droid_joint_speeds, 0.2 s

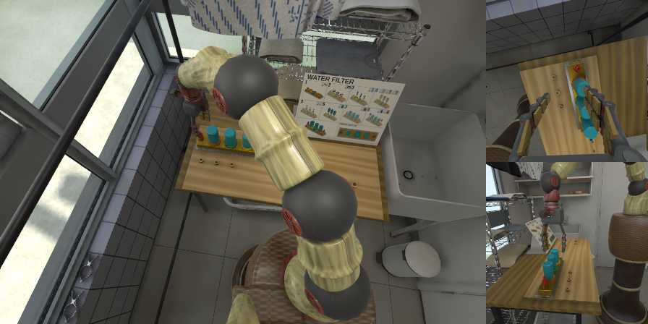R joints -35 38 26 68 1 48 140, 610 405 249, 1 2 -100, 96 -27 1, 75. Torso joints 400. Base. Camera 41 200 1069, 44 2 -90, 5 -100 0

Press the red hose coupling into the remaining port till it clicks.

[-0.01, -0.02, 0.00, 0.03, -0.02, 0.02, 0.02, 0.13, 0.000, 0.000, 0.000, 0.00]
